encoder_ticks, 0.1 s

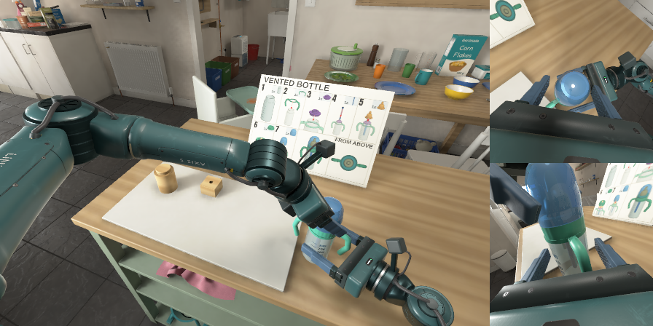R joints -3 13 -10 105 -96 46 -71, 459 -57 67, 54 83 -10, 84 -55 0, 85. L joints 88 28 -99 109 -114 42 30, 459 -56 150, 31 -60 -74, -88 -47 2, 80. Torso joints 409. Base. Head 16 38. Camera 112 23 529, 76 21 -62, 27 -96 0
2013,2193,1931,3241,961,2573,1237,85,3047,2371,923,3293,749,2527,2389,80,409,0,0,2048,2227,2484

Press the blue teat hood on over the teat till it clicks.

1986,2212,1951,3263,986,2582,1226,85,3064,2402,925,3327,762,2533,2387,80,409,0,0,2048,2227,2484
